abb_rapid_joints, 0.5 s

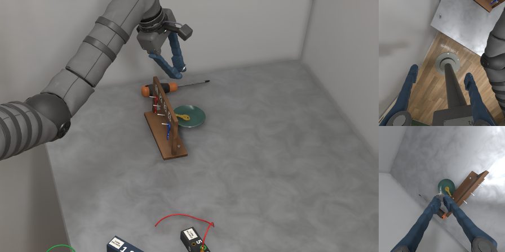R joints 56 -6 11 69 107 129 29, 728 -307 171, 31 -25 -92, -95 -5 -31, 6. L joints 164 -4 -147 103 -27 73 173, 415 22 379, 0 0 -100, -40 -92 0, 124. Camera -382 -872 1069, 69 32 -65, 47 -88 6
T_ROB_R: MoveAbsJ [56.1,-6.5,10.6,69.4,106.8,129.0,29.0], vmax, fine, tool0;
T_ROB_R: g_MoveTo 6.3;
T_ROB_L: MoveAbsJ [164.1,-3.7,-146.7,103.2,-26.6,72.6,172.5], vmax, fine, tool0;
T_ROB_L: g_MoveTo 124.0;

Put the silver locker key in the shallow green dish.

T_ROB_R: MoveAbsJ [62.6,-3.5,26.5,47.5,122.8,105.7,60.6], vmax, fine, tool0;
T_ROB_R: g_MoveTo 0.4;
T_ROB_L: MoveAbsJ [164.0,-3.7,-146.7,103.1,-26.6,72.7,172.5], vmax, fine, tool0;
